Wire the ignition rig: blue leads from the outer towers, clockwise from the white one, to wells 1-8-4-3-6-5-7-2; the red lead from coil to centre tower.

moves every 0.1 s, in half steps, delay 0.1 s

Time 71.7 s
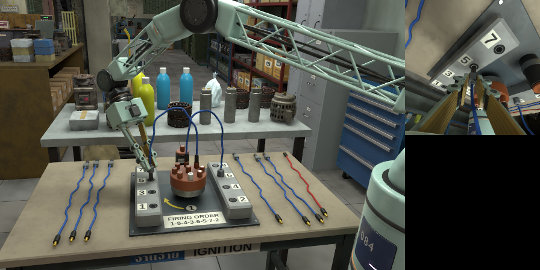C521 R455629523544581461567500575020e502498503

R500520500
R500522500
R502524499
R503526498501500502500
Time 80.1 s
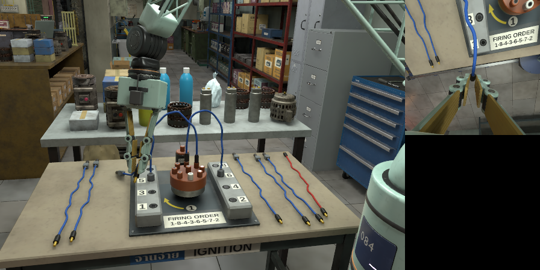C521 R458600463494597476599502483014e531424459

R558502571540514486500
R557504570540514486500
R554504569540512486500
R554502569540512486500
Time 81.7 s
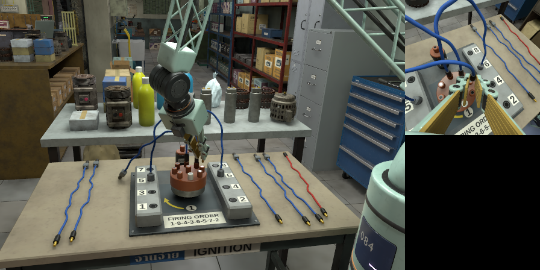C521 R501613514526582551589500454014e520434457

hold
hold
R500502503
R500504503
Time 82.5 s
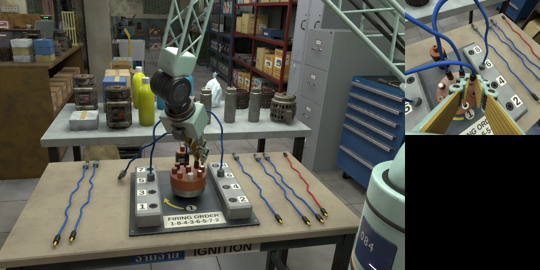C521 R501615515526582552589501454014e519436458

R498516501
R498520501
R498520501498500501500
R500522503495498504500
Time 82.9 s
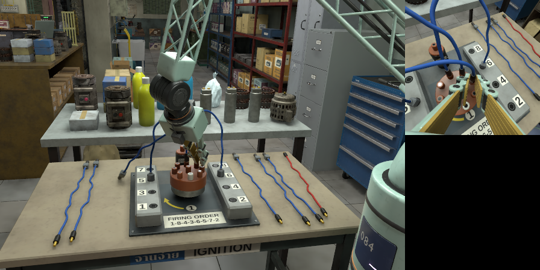C521 R501618515526581552589501454014e517438459

R501522504494498505500
R502526506
R502528506495500504500
hold
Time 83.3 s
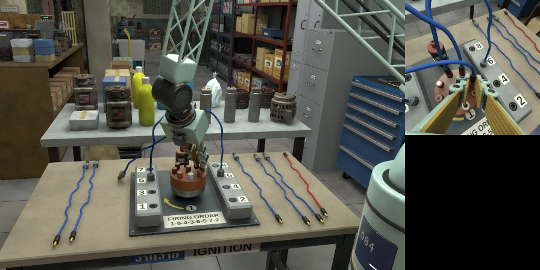C521 R501621515525583551589501455014e516439460

R499526506
R500514503497500502500
R498500501500500500500
R497498500
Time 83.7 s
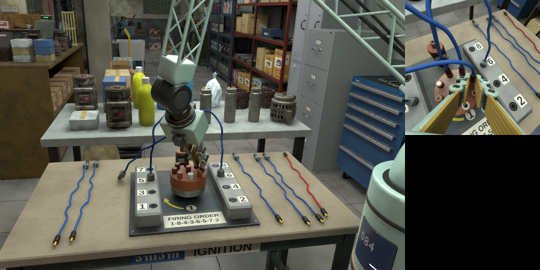C521 R501621515525582551589501454014e516439460

hold
hold
R500498500501500502510
hold
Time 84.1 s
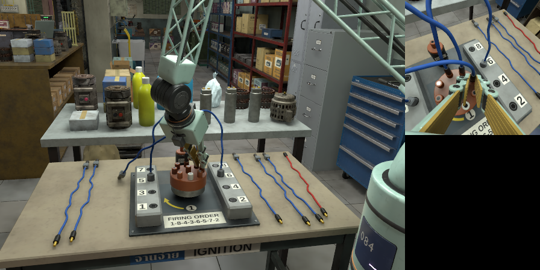C521 R501621515525582551589501454014e516439460

hold
hold
hold
R500500500
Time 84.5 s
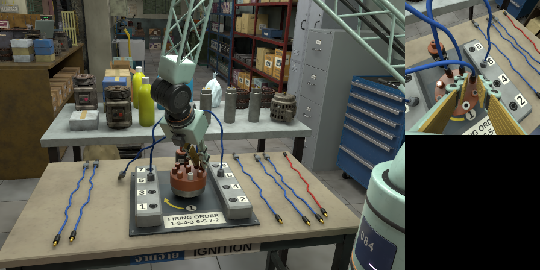C521 R501620515525582551589502454024e516439460

R497486492
R491464482
R480436468500498500500
R465418459497494500500
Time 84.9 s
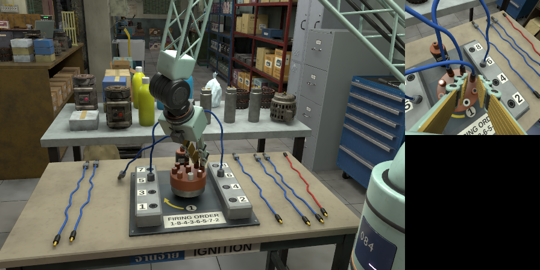C521 R500615513525582551589502454024e518437458

R450418455493488501500
R435432462486478501500
R423454474480470500500
R418474483478468502500
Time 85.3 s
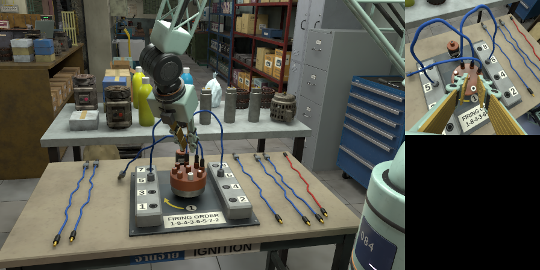C521 R488600504518586549594500465024e527425449

R415490495477466503500
R412500505476466501500
R415508518476466499520
R415516528476464499500
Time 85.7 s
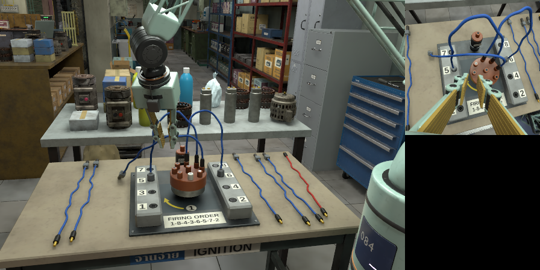C521 R471597503509592537599495488024e530423451

R421522539478464497500
R426524545479464499500
R428530551479464496500
R433532557481464495500
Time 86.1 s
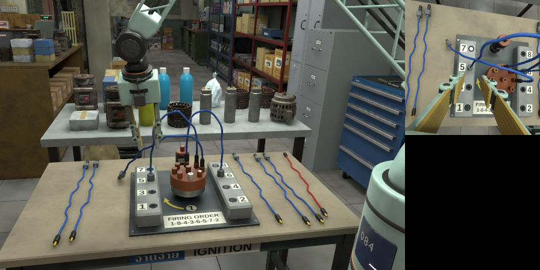C521 R455602511506597524599490514044e525431461

R436534558482464494500
R439534558484466492500
R436534558484466492500
R436536558484464490500
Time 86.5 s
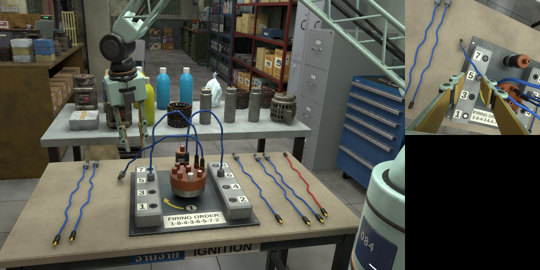C521 R442608522509599512591486540044e516445473

R436536555486464488500
R436538555489464489500
R441542554491468489500
R449546548494472489500
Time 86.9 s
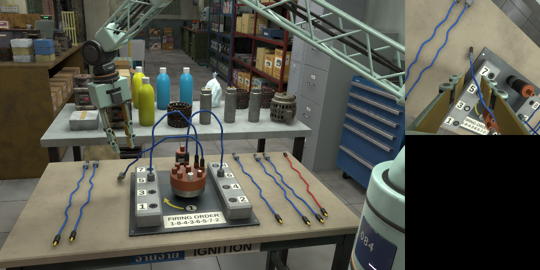C521 R428615533518598504576484563044e505467483

R453552544495476491500
R472560532498482494500
R492564522500490497500
R502546509
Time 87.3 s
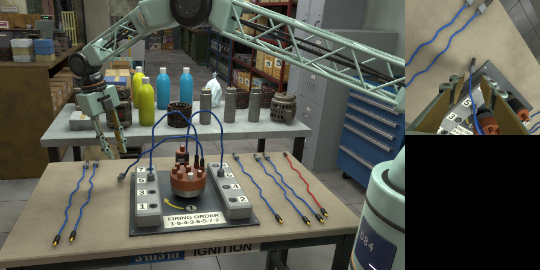C521 R421625541524597503564482574044e496493490

hold
hold
hold
R496504495505496496487
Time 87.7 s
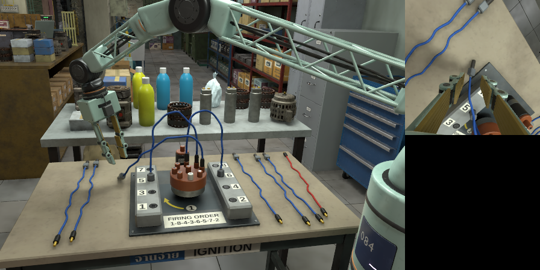C521 R421629542524597504564481575044e495496490

R494508489510490490500
R492512483515486483500
R494512482520482480500
R494510482523480477500
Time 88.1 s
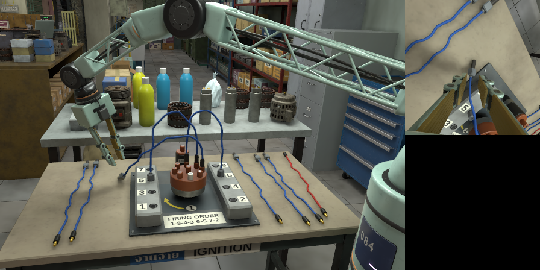C521 R420631540531594512556472577031e492500486

R494508482524480479500
R494512482524480479500
R495510484525478480500
R495512481526478482500
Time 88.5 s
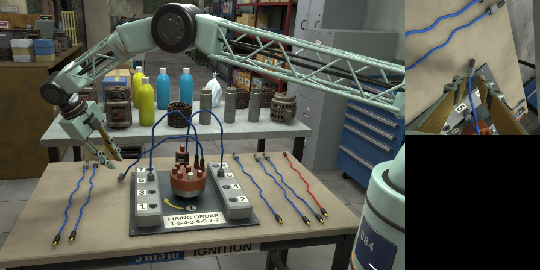C521 R419633536540586531540453579031e485508475

R495510481528478483500
R496510482528478483500
R496512482526478485500
R496514478521482491500
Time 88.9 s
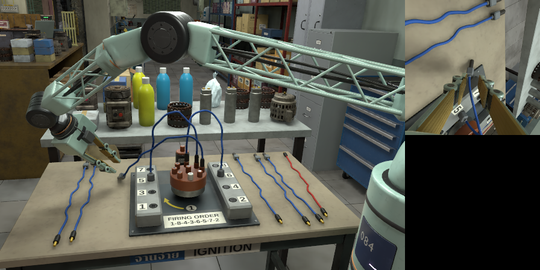C521 R418635532543574552522436573031e480513463

R495514474513488495500
R495510481
hold
hold
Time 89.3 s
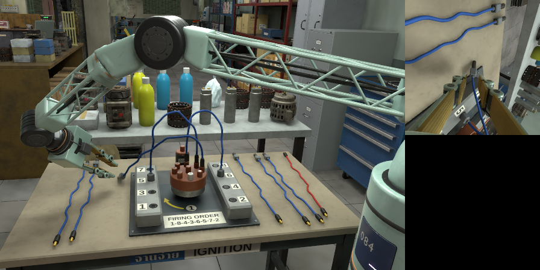C521 R417638528542567561514429569031e478515455

R501500502500500500500
hold
R506510508
R517526522499500498500
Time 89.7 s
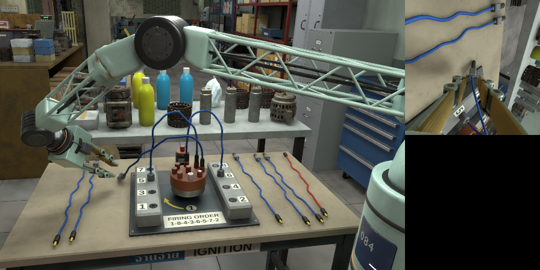C521 R417637529542567561514429569031e478515455

R526540536498500497500
R531544542498500497500
R526540536
R519532528
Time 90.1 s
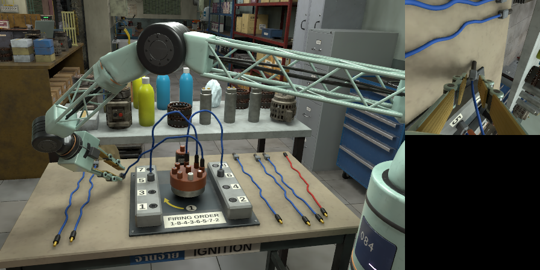C521 R422646536543567560513429570031e478519460

R514520517
R507508509
R501502502
hold
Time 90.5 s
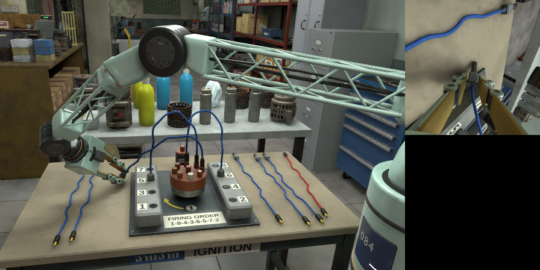C521 R425649539543567560512429570031e479521463

R499500498500500500469
hold
R500500500
hold
hold
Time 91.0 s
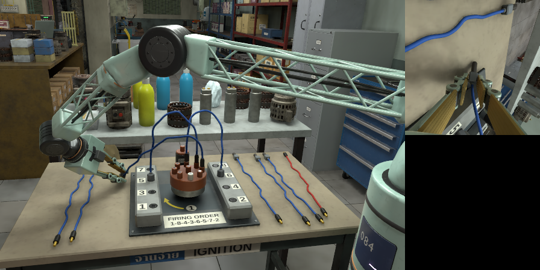C521 R425649539543567560513429570021e479521463

hold
hold
hold
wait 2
R495476491
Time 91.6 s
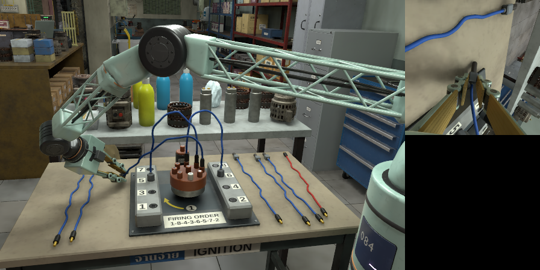C521 R425649539543567560513429570020e479521463

R491450482497498500500
R492434481488492494500
R503438488477484487500
R511450494472482481500
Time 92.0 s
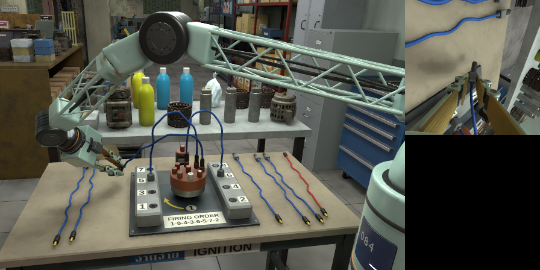C521 R423639536541569559507432573020e480513461

R516454495473482478500
R517460499474482477500
R521462501474482477500
R523462500476482476500
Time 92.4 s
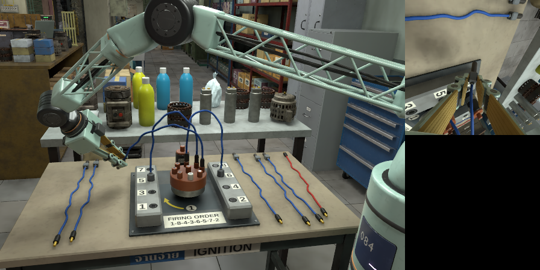C521 R427630535544573552486448584020e483503463

R527466502476482473500
R528466503478484472500
R531468504479484470500
R534470504483484468500
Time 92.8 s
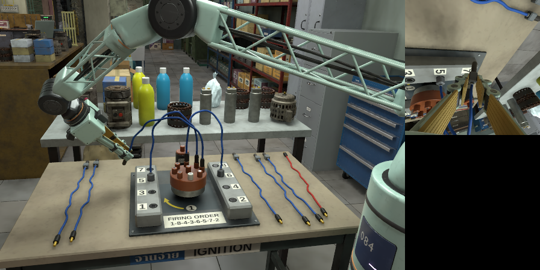C521 R432623536551573546467468589020e485499466

R535474506484486467500
R539484508487486464500
R543496512487486464500
R546518517491488466500
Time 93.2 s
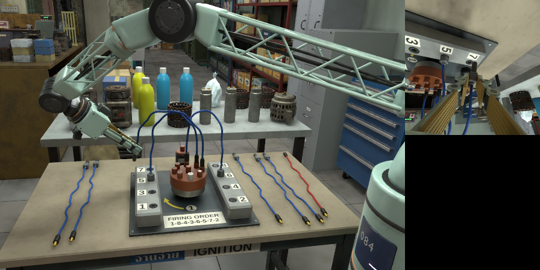C521 R440618537561566544451488586020e485501468

R547536521495492471500
R542544521499494483500
R531538517
R516522510
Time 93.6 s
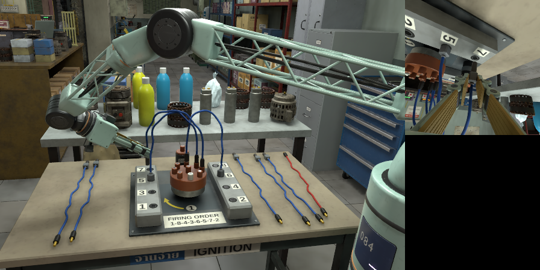C521 R449625541569556545446500584020e483511471

R504510505498500501500
R500500500
hold
R500500500
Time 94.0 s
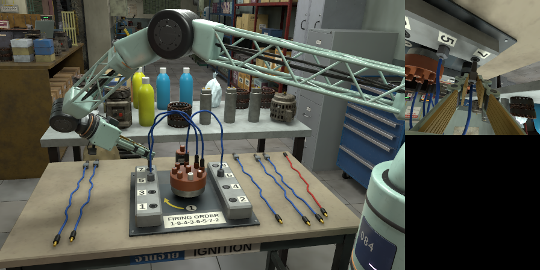C521 R450627542569557545445500584020e484511472

R500506500
R501514502
R501518502
R500518500
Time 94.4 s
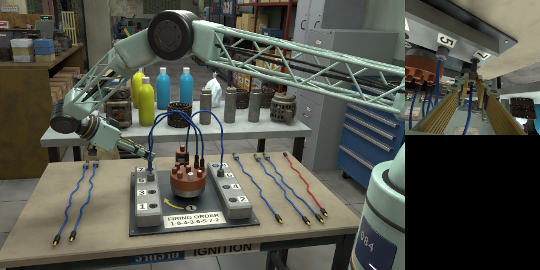C521 R450628542569557545445500584020e483512472

R500518500
R498518501
R498520501
R500520500
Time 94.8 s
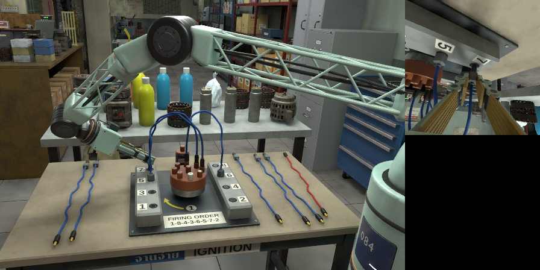C521 R450632542569557545446500584020e483515472

R501522502
R502524503
R505526503498500504500
R505530503497500505500
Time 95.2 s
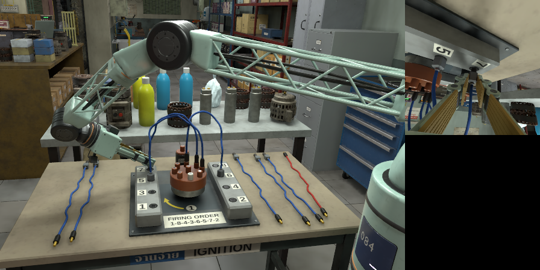C521 R450635542569556545445500584020e482518473

R507532505
R507538505
hold
R505526503
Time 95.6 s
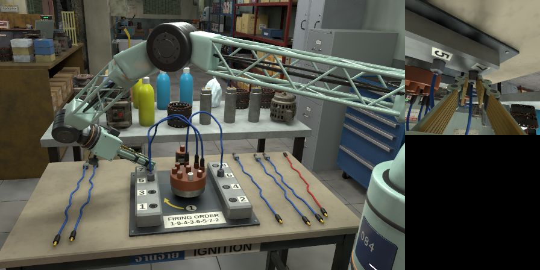C521 R450637542569557545446500584020e482520473

R504510502500500503500
R500500500500500500500
R500496500
hold
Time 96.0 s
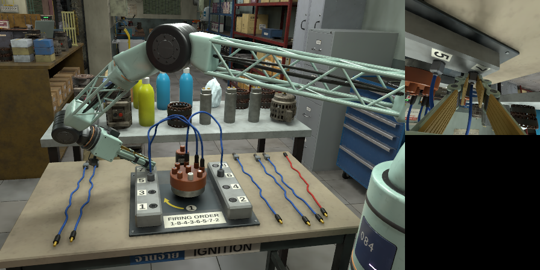C521 R450637542569557545446500584020e482520473

hold
R500496500500500500516
hold
hold
hold
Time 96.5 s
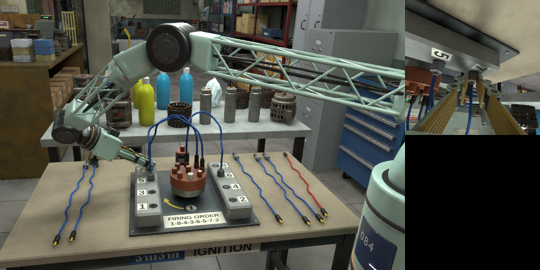C521 R450637542569557545446500584028e482520473

hold
hold
R491492495
R475474484
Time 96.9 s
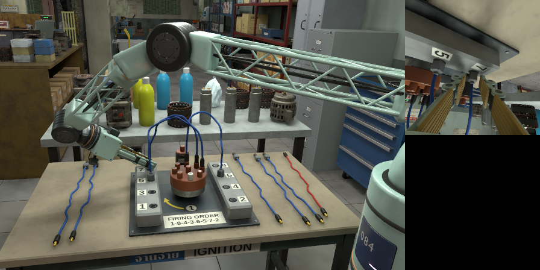C521 R450637542569557545446500584036e482519473

R458452466500502500500
R452438449500506500500
R459440435498514504500
R480456426496526508500
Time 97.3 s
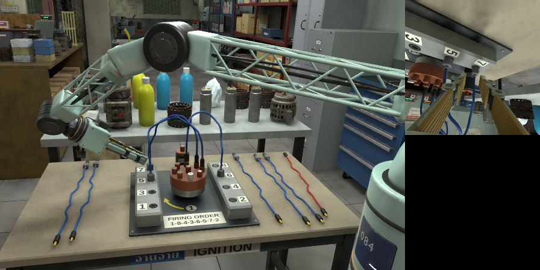C521 R442626534570558542448500585036e481519468

R503474429494534512500
R518490435493538513500
R529496439493540513500
R531502443494540512500
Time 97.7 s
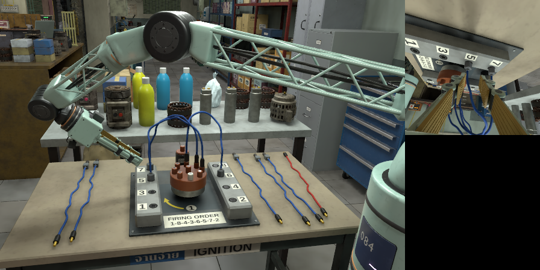C521 R442621520571565525468499595036e482513467

R534506443494542512488
R533508441494542512500
R533508441496542511500
R530508438496542511500
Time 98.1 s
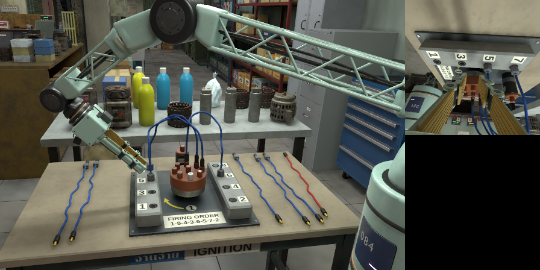C521 R449622508570572505494498600026e485502470

R525510437497542510500
R517510434496544508500
R501514433497544505500
R486514437498542504500
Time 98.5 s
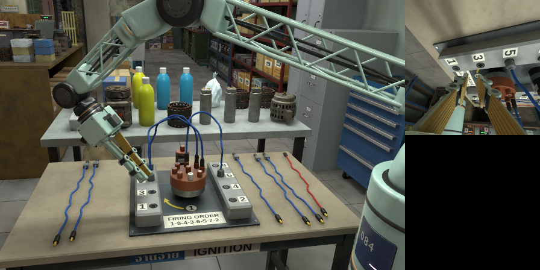C521 R453624494564576486523499597024e489492473

R471516444497542502500
R458514449496544501500
R450514455496544498500
R447512458495542497500
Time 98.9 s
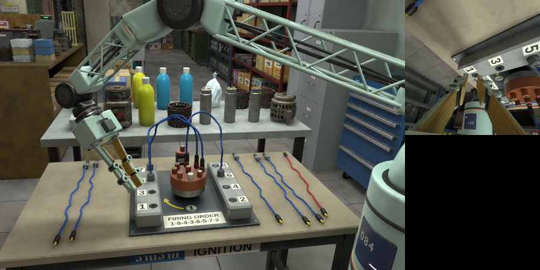C521 R447627483557576469549499587024e489494474

R444510460493542498500
R443512466492542496500
R441508467491542495500
R440510468489542496500
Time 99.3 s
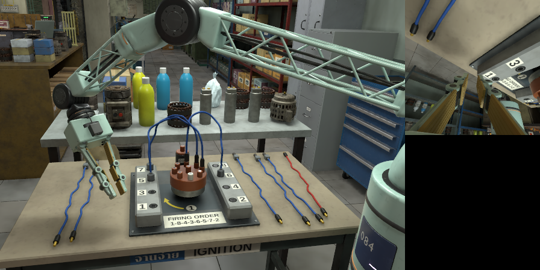C521 R435629475549573452571498570024e488503478

R441508470488542497500
R444510470486542495500
R442510472485542494500
R442512472483540495500
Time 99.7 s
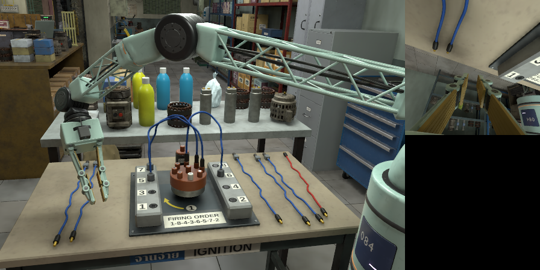C521 R423630468536568436587499548024e487514482

R440518468483540498500
R433530463484540500500
R440542468487532500500
R461556482490520500500
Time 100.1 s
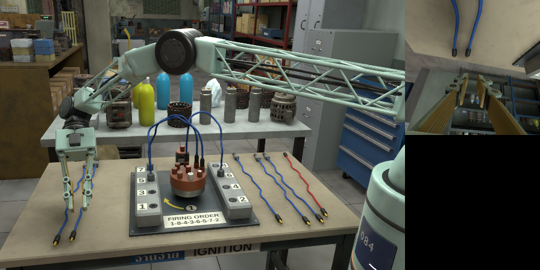C521 R410634461521560423597499525024e486524485

R482552494494512502500
R494530499
hold
hold
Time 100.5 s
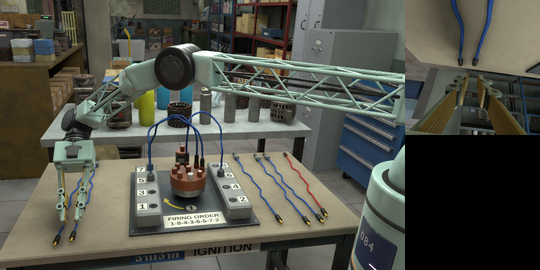C521 R406642460516557419598500519024e486534486

R502516506503506500500
R502532509503508500500
R502540509503508500500
R501540504
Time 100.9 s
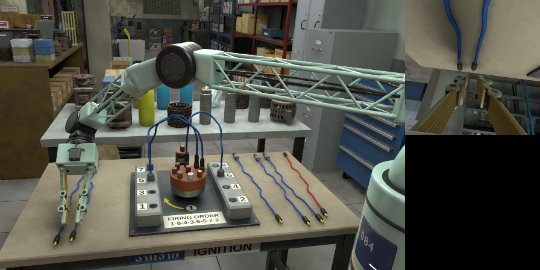C521 R406646461512558420599500515024e486533487

R500534500
R498530501
R500518500
hold
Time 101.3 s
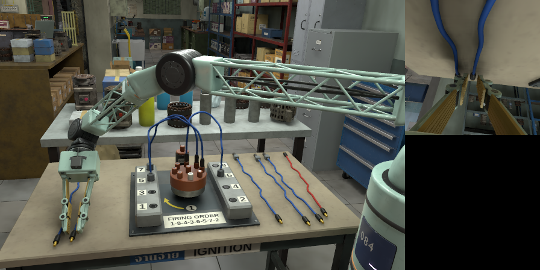C521 R406653461512558420599500514024e486538488

hold
R498498501501502502475
hold
R500498500500500500500
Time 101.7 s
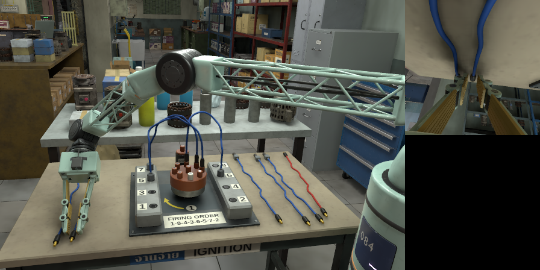C521 R406653461511559420599501513024e487538488

hold
hold
hold
hold
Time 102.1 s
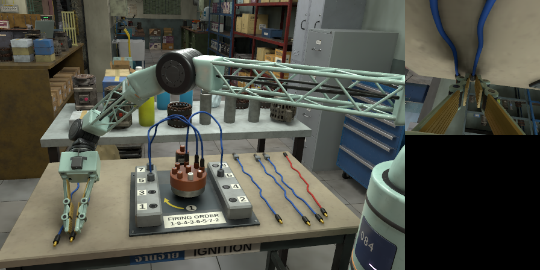C521 R406653461511559420599500514014e487538488

hold
R502474499
R505446503503500500500
R520430515508500501500
R533432525516502500500
